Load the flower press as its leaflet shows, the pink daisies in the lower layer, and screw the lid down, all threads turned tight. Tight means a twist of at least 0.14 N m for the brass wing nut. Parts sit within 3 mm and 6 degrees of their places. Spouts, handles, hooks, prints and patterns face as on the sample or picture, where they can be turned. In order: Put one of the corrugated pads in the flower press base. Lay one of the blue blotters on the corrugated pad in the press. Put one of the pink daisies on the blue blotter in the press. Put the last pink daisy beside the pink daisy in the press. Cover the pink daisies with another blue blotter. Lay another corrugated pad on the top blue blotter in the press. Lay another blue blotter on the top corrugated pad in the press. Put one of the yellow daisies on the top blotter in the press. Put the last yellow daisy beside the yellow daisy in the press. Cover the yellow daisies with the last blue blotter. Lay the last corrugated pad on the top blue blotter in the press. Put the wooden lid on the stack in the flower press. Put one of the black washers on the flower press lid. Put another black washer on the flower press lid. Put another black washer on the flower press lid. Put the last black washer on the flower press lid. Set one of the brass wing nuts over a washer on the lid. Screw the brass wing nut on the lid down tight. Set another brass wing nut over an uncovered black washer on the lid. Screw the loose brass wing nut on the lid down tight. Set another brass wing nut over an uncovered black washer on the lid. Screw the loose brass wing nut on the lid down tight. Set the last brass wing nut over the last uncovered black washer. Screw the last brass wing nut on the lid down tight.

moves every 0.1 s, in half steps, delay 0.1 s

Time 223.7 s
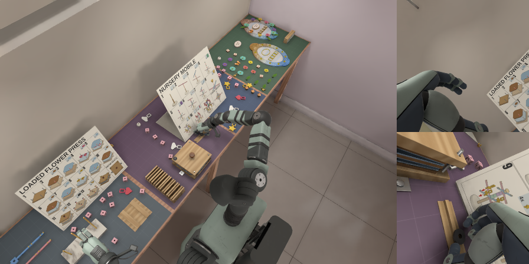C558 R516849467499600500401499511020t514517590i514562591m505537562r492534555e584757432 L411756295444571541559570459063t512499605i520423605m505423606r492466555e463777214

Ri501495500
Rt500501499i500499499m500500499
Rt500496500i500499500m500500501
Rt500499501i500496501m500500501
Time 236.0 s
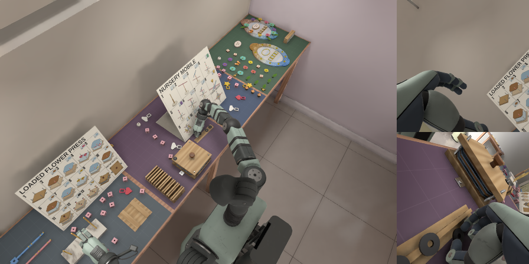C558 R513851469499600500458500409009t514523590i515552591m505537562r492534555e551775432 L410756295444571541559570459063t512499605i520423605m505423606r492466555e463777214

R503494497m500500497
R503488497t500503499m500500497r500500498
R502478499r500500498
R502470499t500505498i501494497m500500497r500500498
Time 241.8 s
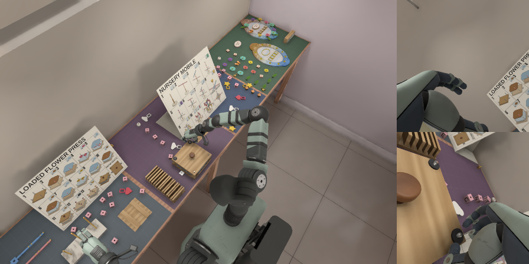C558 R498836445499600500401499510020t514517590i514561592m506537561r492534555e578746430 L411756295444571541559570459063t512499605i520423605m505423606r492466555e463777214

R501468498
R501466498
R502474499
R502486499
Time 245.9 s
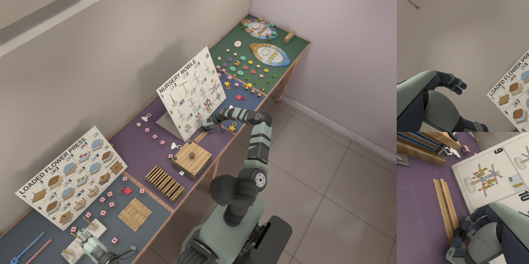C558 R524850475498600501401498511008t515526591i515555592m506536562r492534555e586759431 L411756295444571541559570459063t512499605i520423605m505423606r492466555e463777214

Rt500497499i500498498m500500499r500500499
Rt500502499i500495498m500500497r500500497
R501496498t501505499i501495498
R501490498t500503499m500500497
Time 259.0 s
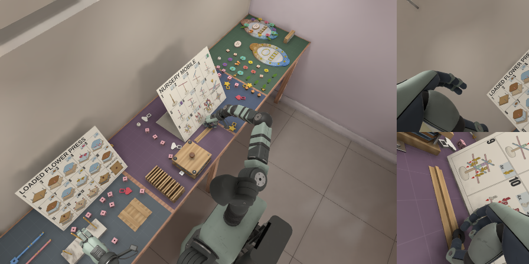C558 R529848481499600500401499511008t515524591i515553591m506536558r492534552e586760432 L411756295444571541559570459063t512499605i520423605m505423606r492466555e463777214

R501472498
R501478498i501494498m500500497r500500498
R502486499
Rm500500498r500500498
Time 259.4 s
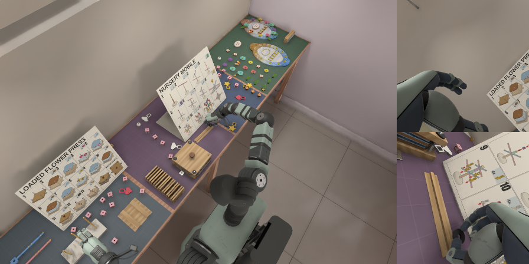C558 R529844481499600500401499511008t515524591i515553592m506537555r492534550e588758431 L411756295444571541559570459063t512499605i520423605m505423606r492466555e463777214

hold
hold
R497490488497500511500m500501499r500501499
R491484476493498525500
R487480462490496538500
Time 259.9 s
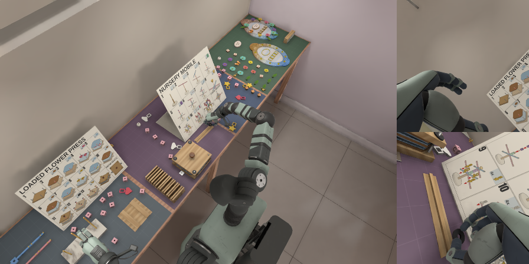C558 R529843480496600499401496511008t515524591i515553592m506537553r492534548e589758430 L410756295444572541559570459063t512499605i520423605m505423606r492466555e463777214

R484478451490494545500
R481482433490490545500r499501499e571570473
R477486413494484537500e573588464
R478482402499476519500e553578462
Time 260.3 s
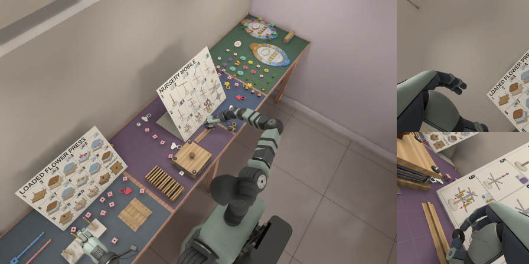C558 R525839472471595492405471509009t515524591i515553592m506537553r492535547e603768426 L411756295444571541559570459063t512499605i520423605m505423606r492466555e463777214

R487474398506470498500e533546476
R494468400511466482500
R503472401516466470500
R510474404519468465500
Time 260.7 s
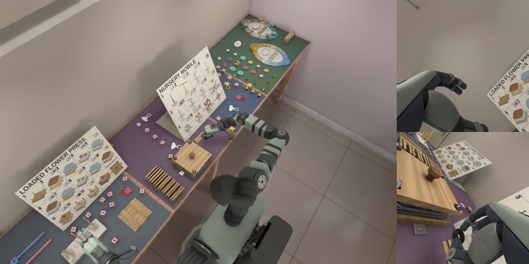C558 R520835452464592487408463491009t515524591i515553592m506537553r491536547e611780420 L411756295444571541559570459063t512499605i520423605m505423606r492466555e463777214

R515480402519470463500
R520492411516476468500
R518502426514480475500
R512504455509488487500
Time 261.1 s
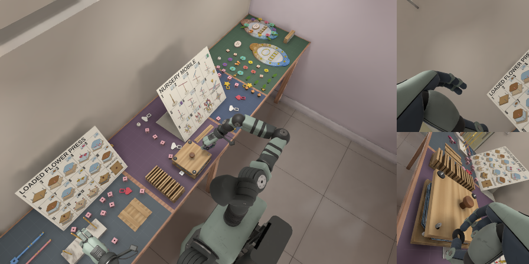C558 R524831429492600496407492465009t515524591i515553592m506537553r491536547e611778420 L411756295444571541559570459063t512499605i520423605m505423606r492466555e463777214

hold
hold
hold
R500500500
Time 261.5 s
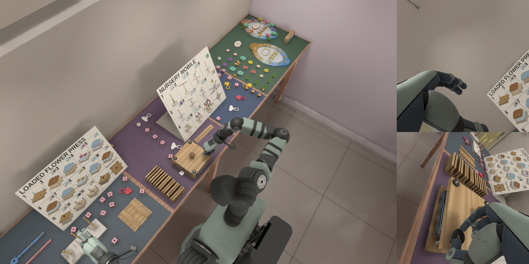C558 R525831424498600500408499460009t515524591i515553592m506537553r491536547e611777421 L411756295444571541559570459063t512499605i520423605m505423606r492466555e463777214

hold
R501500498
R501502498
R499506498
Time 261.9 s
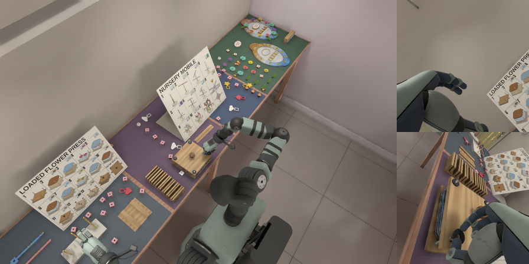C558 R525831424498600500408498460009t515524591i515553592m506537553r491536547e610777421 L411756295444571541559570459063t512499605i520423605m505423606r492466555e463777214

R500508500
R500508500
R500508500
R502510499
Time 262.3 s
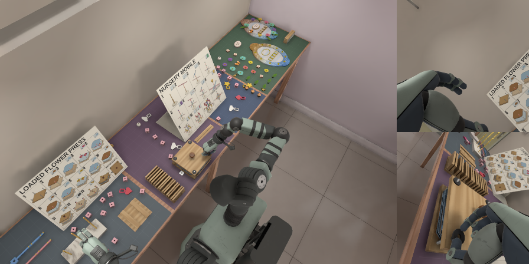C558 R525833424498600500408498460009t515524591i515553592m506537553r491536547e610776421 L411756295444571541559570459063t512499605i520423605m505423606r492466555e463777214

R502510499
R502510499
R501508498
R501504498
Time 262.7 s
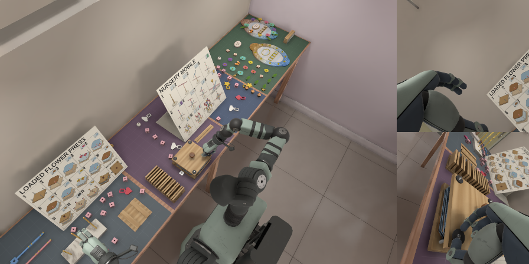C558 R525835424498600500408498460009t515524591i515553592m506537553r491536547e610776421 L411756295444571541559570459063t512499605i520423605m505423606r492466555e463777214

hold
R502500499
hold
hold
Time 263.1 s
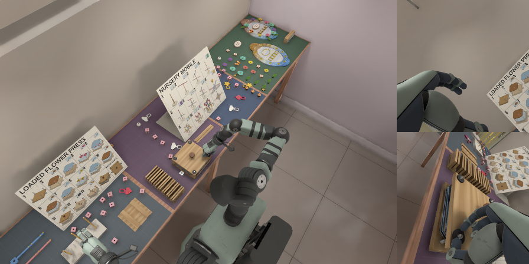C558 R525836424498600500408498460009t515524591i515553592m506537553r491536547e610777421 L411756295444571541559570459063t512499605i520423605m505423606r492466555e463777214

hold
Rt500502499i501497498
Rt500499500i500499500
Ri500501500
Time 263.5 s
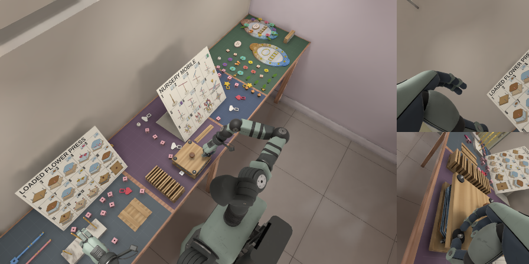C558 R525836424498600500408498460009t515524591i515553592m506537553r491536547e610777421 L411756295444571541559570459063t512499605i520423605m505423606r492466555e463777214

Rt500499500
Rt500498500i500503500m500500501r500500501
Rt499495500i499506500m500499505r500499504
Rt499493501i499508500m500498506r501498505
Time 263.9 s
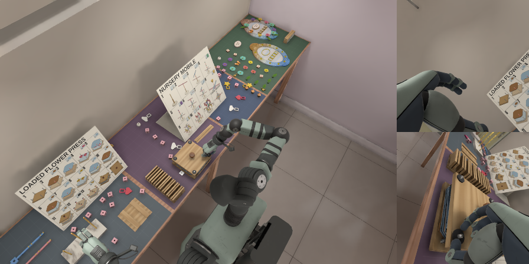C558 R525836424498600500408498460012t515522591i515554592m506537553r491536547e610777421 L411756295444571541559570459063t512499605i520423605m505423606r492466555e463777214

Rt499496500m500499506r501498506
Rm500500505
Rr500500503
R500496500r500500502
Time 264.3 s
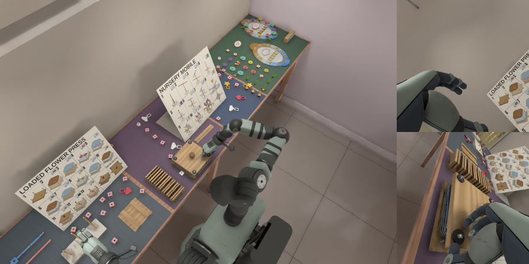C558 R525836424498600500408498460020t514517591i514562592m506536561r492533554e610777421 L411756295444571541559570459063t512499605i520423605m505423606r492466555e463777214

R500490500
R502478499
R501468498
R501466498
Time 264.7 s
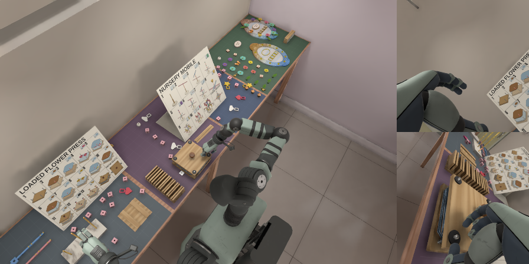C558 R525833424498600500408498460020t514517591i514562592m506536562r492533555e610776421 L411756295444571541559570459063t512499605i520423605m505423606r492466555e463777214

R501474498
R502486499
R502494499
hold
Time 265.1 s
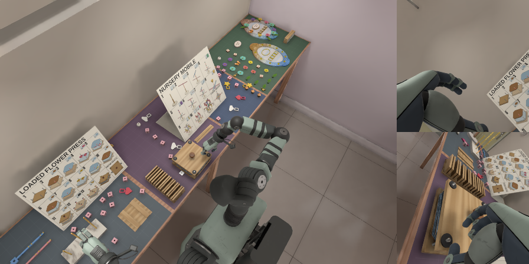C558 R525829424498600500408498460020t514517591i514562592m506536562r492534555e610776421 L411756295444571541559570459063t512499605i520423605m505423606r492466555e463777214

hold
Ri499500500
Rt500499503i499503504m499500504
Rt500492510i501512511m499502518
Rt502481513i503521512m499519535
Rt501477509i504521507m500547537
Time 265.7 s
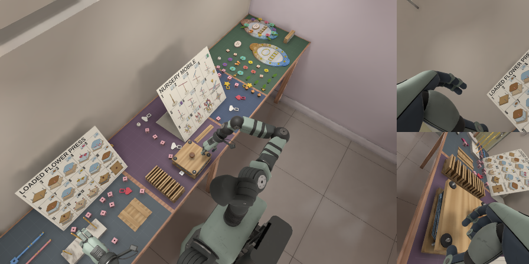C558 R525829424498600500408498460029t514512598i514571601m505536574r492534555e610776421 L411756295444571541559570459063t512499605i520423605m505423606r492466555e463777214

Rt500482503i505511502m501545523
Rt498491499i504504500m501531507
Rt498496499i503502499m501516500
hold
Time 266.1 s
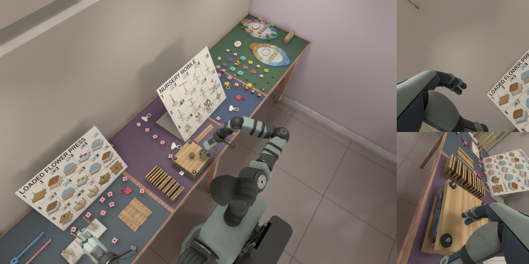C558 R525829424498600500408498460081t514491604i519588605m505584606r492534555e610776421 L411756295444571541559570459063t512499605i520423605m505423606r492466555e463777214

hold
Ri500503499m500501500
R501498502t500502501i500500499m500498500
R502494514498502501500t500505501i500496500m500495500
R504488528496502499500t500508501i500492500m500492500
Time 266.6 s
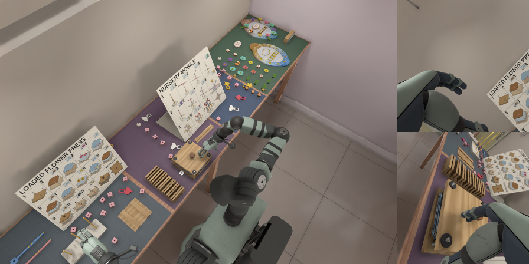C558 R525829424498600500408498460081t513490603i520586605m505589605r492534555e610776421 L411756295444571541559570459063t512499605i520423605m505423606r492466555e463777214

R509482552496504499500t500510501i500492499m500490500
R512478569493506498500t500510501m500489500
R515480566493508498500i500495499m500489500
R513486552496506499500t500504499i500493500m500489500
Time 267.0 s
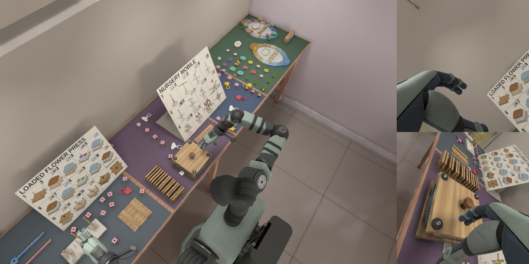C558 R526825434499600496407497463064t513500606i520575605m505578605r492534555e608773423 L411756295444571541559570459063t512499605i520423605m505423606r492466555e463777214

R510492528498504501500t499503498i500490500m500489500
Rt499506499i500489500m500489500
R502498499t500509500i500489500m500495500
Rt500510500i500495500m500495500
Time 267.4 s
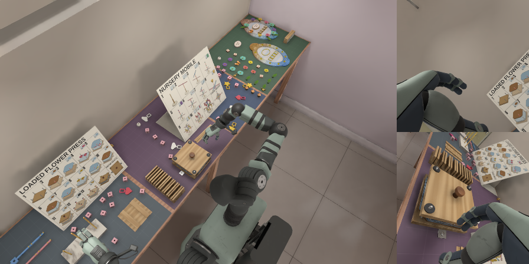C558 R528824441499600493406497466045t512507605i520565605m505564605r492534555e606770424 L411756295444571541559570459063t512499605i520423605m505423606r492466555e463777214

Rt500511500i500496500m500496500
Rt500503499i500497499m500496499
Ri500499500m500499500 B501499506
Rt500501500m500499500 B503497516
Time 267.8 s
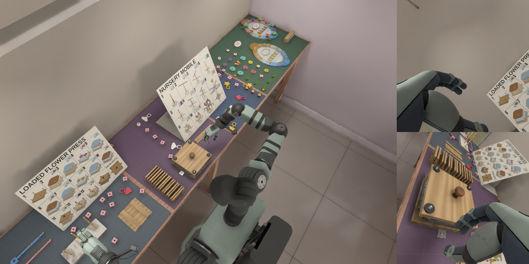C558 R528823442499600494406497466029t513517605i520559605m505559605r492534555e606770424 L411756295444571541559570459063t512499605i520423605m505423606r492466555e463777214

Rt500503500i500500501m500499500 B505495528
Rt501515498i499493499m500493498r500500499 B506493539
Rt500501500i500499500m500500501r500500501 B508491549
Rt500500501m500501500 B510489558
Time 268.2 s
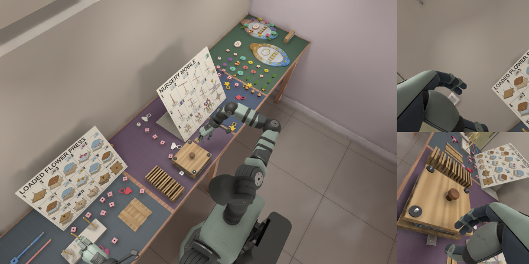C558 R518823442499600494409497459022t513521604i519556605m505556605r492534555e597770430 L411756287441571537562570464063t512499605i520423605m505423606r492466555e470777210

Rm500503501r500500501 B512488565
B512487571
Ri500501500m500501500 B513487576
B514486579
